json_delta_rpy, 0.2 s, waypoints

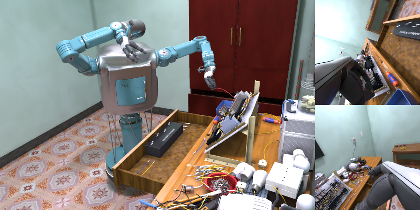R 506 4 1166, 42 68 -59, 83 -56 -5, 96, tips 15 -12 123, 21 106 124, 4 106 125. L 496 424 914, 46 23 -85, -70 68 -20, 0, tips 18 -38 106, 19 -52 108, 6 -44 63. Camera 1835 -293 1466, -89 25 -39, 29 96 -6

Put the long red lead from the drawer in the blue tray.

{"right": {"position": {"x": 0.3, "y": -0.1, "z": -0.2}}, "left": {"position": {"x": 3.4, "y": 45.4, "z": -6.4}, "rotation": {"roll": 5.8, "pitch": -1.9, "yaw": -0.6}, "grip": 0.01, "thumb": {"thumb_x": 0.5, "thumb_y": -5.5, "thumb_z": -2.7}, "index": {"index_x": 0.7, "index_y": 4.8, "index_z": -2.7}, "middle": {"middle_x": -0.1, "middle_y": 1.0, "middle_z": 1.2}}}
